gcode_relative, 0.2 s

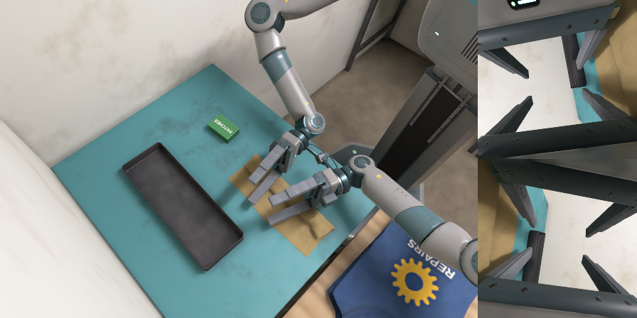R 684 -13 112, 94 35 -5, 5 2 100, 128. L 671 60 110, 99 -10 -6, -6 1 -100, 128. Base. Camera 908 284 899, -26 -44 -86, -87 50 1

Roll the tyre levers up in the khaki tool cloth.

T1 G91 G1 X-41.1 Y-9.5 Z1.4
T2 G91 G1 X-42.4 Y-9.3 Z0.6
